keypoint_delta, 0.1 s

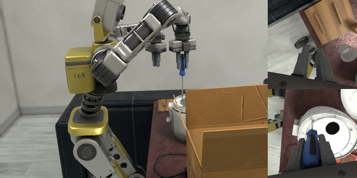R 185 493 1674, -3 100 -2, 94 3 35, 24. L 83 574 2014, -1 100 0, 72 0 -70, 15. Base. Camera 817, -2 33 94, 100 7 0

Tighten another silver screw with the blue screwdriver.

R499498498527501507478499497 B500500500
